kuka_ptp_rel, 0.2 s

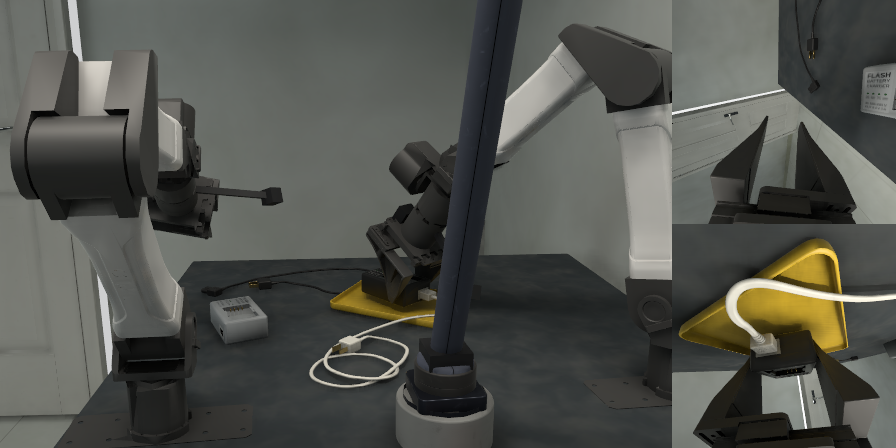R joints 40 11 121 12 93 3, 377 -47 28, 50 34 -79, -58 82 -2, 65. L joints 2 -38 148 10 96 79, 378 263 159, 87 7 -48, -49 21 -85, 40. Camera -570 170 363, 97 -10 -22, -11 -99 -2

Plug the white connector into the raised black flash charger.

R: PTP_REL {A1 0.00, A2 0.01, A3 1.91, A4 -2.19, A5 -0.48, A6 0.71}
R: GRIP(54.6)
